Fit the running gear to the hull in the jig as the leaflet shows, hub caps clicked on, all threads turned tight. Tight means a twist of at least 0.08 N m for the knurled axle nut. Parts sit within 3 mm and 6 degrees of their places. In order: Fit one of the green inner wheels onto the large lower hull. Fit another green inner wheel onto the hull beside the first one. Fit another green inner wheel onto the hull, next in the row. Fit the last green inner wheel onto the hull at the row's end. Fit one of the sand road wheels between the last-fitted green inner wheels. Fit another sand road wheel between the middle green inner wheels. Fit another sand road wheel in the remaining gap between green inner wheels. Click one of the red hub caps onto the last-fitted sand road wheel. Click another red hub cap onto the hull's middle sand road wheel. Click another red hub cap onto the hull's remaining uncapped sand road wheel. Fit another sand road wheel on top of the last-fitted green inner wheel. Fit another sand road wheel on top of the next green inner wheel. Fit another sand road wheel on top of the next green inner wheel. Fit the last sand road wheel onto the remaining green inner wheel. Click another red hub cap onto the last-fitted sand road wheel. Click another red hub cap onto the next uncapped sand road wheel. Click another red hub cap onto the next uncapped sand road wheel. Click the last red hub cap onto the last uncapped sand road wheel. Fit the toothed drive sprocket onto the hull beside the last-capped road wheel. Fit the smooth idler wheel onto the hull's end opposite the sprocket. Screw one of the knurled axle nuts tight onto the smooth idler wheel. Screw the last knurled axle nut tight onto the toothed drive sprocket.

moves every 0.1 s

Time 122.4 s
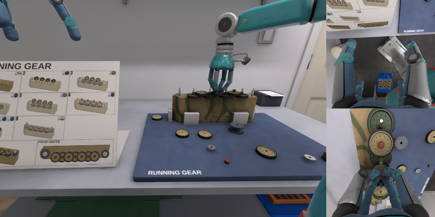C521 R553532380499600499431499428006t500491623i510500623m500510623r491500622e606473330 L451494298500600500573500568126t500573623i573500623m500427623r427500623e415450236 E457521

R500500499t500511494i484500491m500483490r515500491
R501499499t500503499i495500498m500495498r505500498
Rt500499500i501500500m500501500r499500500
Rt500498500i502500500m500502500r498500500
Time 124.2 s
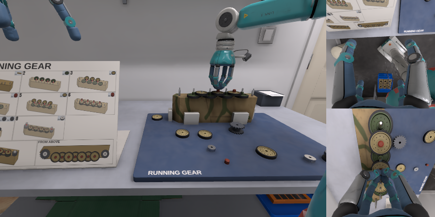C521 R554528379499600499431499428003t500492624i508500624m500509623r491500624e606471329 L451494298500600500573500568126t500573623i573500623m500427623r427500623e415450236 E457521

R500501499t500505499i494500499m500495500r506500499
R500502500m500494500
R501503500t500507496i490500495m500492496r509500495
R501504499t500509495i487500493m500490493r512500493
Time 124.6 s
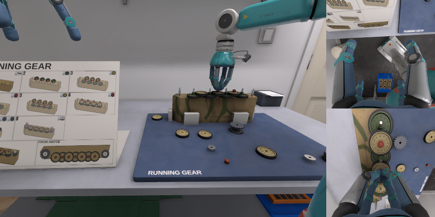C521 R554529380499600499431499428000t500494624i507500625m500507624r493500624e606471330 L451494297500600500573500568126t500573623i573500623m500427623r427500623e415450236 E457521

R501505499m500490493
R500507500
R500508500
R500499500500500500500
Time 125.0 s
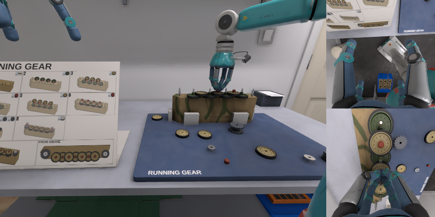C521 R554530380500600499431499428000t500494624i507500625m500507623r493500624e606472330 L451494297500600500573500568126t500573623i573500623m500427623r427500623e415450236 E457521

hold
hold
hold
hold
hold
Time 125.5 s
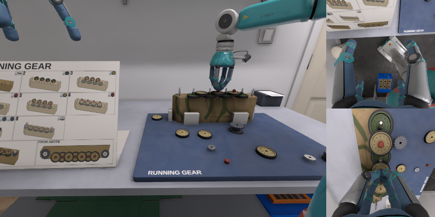C521 R553529380500600499431499428000t500494624i507500625m500507623r493500624e606471330 L451494298500600500573500568126t500573623i573500623m500427623r427500623e415450236 E457521

R500500499499500500500t500507496i490500494m500492496r510500495
R500498499t500503498i495500497m500496498r505500497
R500494499t500498499i501500499m500502500r499500499
R500490497t500491499i509500499m500510500r491500499
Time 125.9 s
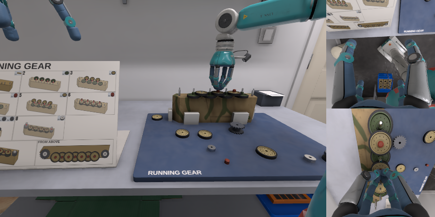C520 R555527381500600498430498429002t500493624i508500624m500508624r492500624e607469330 L451492300500600500574500567126t500573623i573500623m500427623r427500623e414448239 E457521

R498491487501498500500t500488499i512500499m500512499r488500499
R495496476501496500500m500509500r490500500
R493506466500495500500i506500500
R492516461500496500500
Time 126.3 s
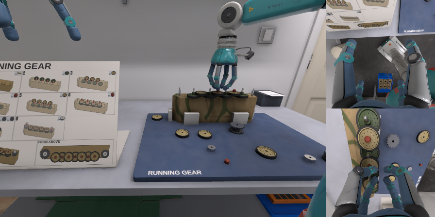C521 R551528370500600499434500425024t500481623i518500623m500518623r482500623e608465326 L451494297500600500573500568126t500573623i573500623m500427623r427500623e415450236 E457521

R492521459500496500500
R492523459500495500500
R492524459500495500500
R492524460499495501500
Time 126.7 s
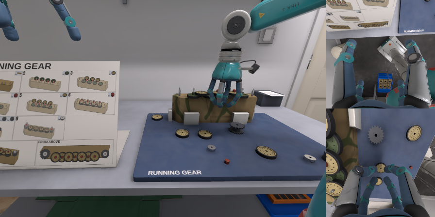C521 R548539352501600500440500420025t500481623i519500623m500519623r481500623e610460324 L451494298500600500573500568126t500573623i573500623m500427623r427500623e415450236 E457521

R492523460499496501500
R492523459500496500500
R492523459500495500500
R492523460500495500500
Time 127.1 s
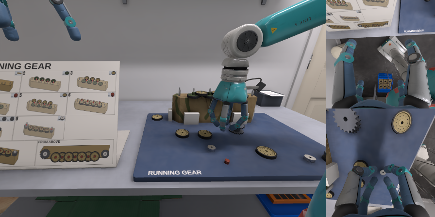C521 R544549335500600500445500416025t500481623i519500623m500519623r481500623e610467325 L451494298500600500573500568126t500573623i573500623m500427623r427500623e415450236 E457521

R492521464500496500500
R493518470500496500500
R496514478500496500500
R498511486
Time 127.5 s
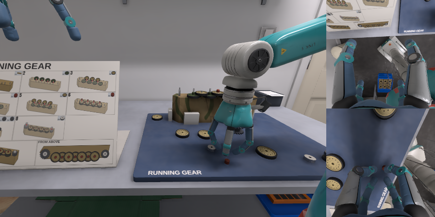C521 R541557323500600500450500413025t500481623i519500623m500519623r481500623e610481327 L451494298500600500573500568126t500573623i573500623m500427623r427500623e415450236 E457521

R499507493
R500504498
hold
hold
